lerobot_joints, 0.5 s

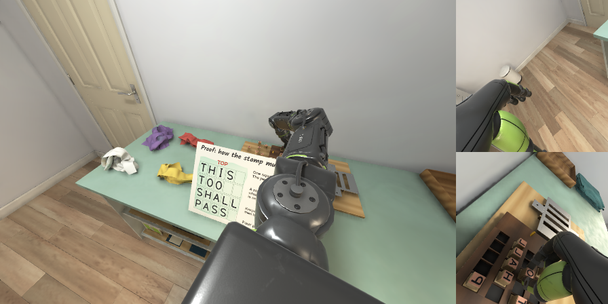R joints 86 92 -126 45 89 -84 128, 81 -790 61, 0 1 -100, -99 -12 0, 2, tips 15 36 124, 16 61 125, 7 45 63, -10 43 56, -22 42 51. L joints 91 52 -57 100 70 -96 40, 525 267 374, 0 0 -100, -100 0 0, 96, tips 15 12 123, 21 -106 124, 4 -106 125, -13 -107 122, -28 -104 102. Torso joints 457. Base. Head -60 40. Camera 64 -76 615, 38 -66 -65, -87 -50 0
{"right_j1.pos": 85.9, "right_j2.pos": 92.2, "right_j3.pos": -126.3, "right_j4.pos": 45.3, "right_j5.pos": 89.1, "right_j6.pos": -83.9, "right_j7.pos": 128.2, "right_grip.pos": 2, "right_thumb_x.pos": 15.0, "right_thumb_y.pos": 36.3, "right_thumb_z.pos": 124.1, "right_index_x.pos": 15.6, "right_index_y.pos": 61.1, "right_index_z.pos": 125.0, "right_middle_x.pos": 6.5, "right_middle_y.pos": 44.8, "right_middle_z.pos": 63.1, "right_ring_x.pos": -10.4, "right_ring_y.pos": 43.2, "right_ring_z.pos": 55.6, "right_little_x.pos": -22.0, "right_little_y.pos": 42.0, "right_little_z.pos": 50.7, "left_j1.pos": 90.8, "left_j2.pos": 52.2, "left_j3.pos": -57.1, "left_j4.pos": 100.1, "left_j5.pos": 69.6, "left_j6.pos": -96.2, "left_j7.pos": 40.5, "left_grip.pos": 100, "left_thumb_x.pos": 15.1, "left_thumb_y.pos": 12.0, "left_thumb_z.pos": 123.1, "left_index_x.pos": 21.1, "left_index_y.pos": -105.7, "left_index_z.pos": 124.2, "left_middle_x.pos": 4.0, "left_middle_y.pos": -106.2, "left_middle_z.pos": 125.3, "left_ring_x.pos": -12.5, "left_ring_y.pos": -106.9, "left_ring_z.pos": 121.5, "left_little_x.pos": -28.1, "left_little_y.pos": -104.4, "left_little_z.pos": 102.2, "t1.pos": 456.7, "forward.pos": 0.0, "left.pos": 0.0, "turn_left.pos": 0.0, "pan.pos": -60.3, "tilt.pos": 40.2}

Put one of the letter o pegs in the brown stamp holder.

{"right_j1.pos": 86.0, "right_j2.pos": 92.2, "right_j3.pos": -126.3, "right_j4.pos": 45.4, "right_j5.pos": 89.1, "right_j6.pos": -83.9, "right_j7.pos": 128.2, "right_grip.pos": 10, "right_thumb_x.pos": 14.9, "right_thumb_y.pos": 28.7, "right_thumb_z.pos": 124.2, "right_index_x.pos": 14.7, "right_index_y.pos": 63.9, "right_index_z.pos": 125.0, "right_middle_x.pos": 6.6, "right_middle_y.pos": 44.8, "right_middle_z.pos": 65.1, "right_ring_x.pos": -10.4, "right_ring_y.pos": 42.2, "right_ring_z.pos": 57.6, "right_little_x.pos": -21.4, "right_little_y.pos": 41.5, "right_little_z.pos": 51.1, "left_j1.pos": 90.8, "left_j2.pos": 52.2, "left_j3.pos": -57.1, "left_j4.pos": 100.1, "left_j5.pos": 69.6, "left_j6.pos": -96.2, "left_j7.pos": 40.5, "left_grip.pos": 100, "left_thumb_x.pos": 15.1, "left_thumb_y.pos": 12.0, "left_thumb_z.pos": 123.1, "left_index_x.pos": 21.1, "left_index_y.pos": -105.7, "left_index_z.pos": 124.2, "left_middle_x.pos": 4.0, "left_middle_y.pos": -106.2, "left_middle_z.pos": 125.3, "left_ring_x.pos": -12.5, "left_ring_y.pos": -106.9, "left_ring_z.pos": 121.5, "left_little_x.pos": -28.1, "left_little_y.pos": -104.4, "left_little_z.pos": 102.2, "t1.pos": 456.7, "forward.pos": 0.1, "left.pos": 0.0, "turn_left.pos": 0.0, "pan.pos": -60.1, "tilt.pos": 40.1}
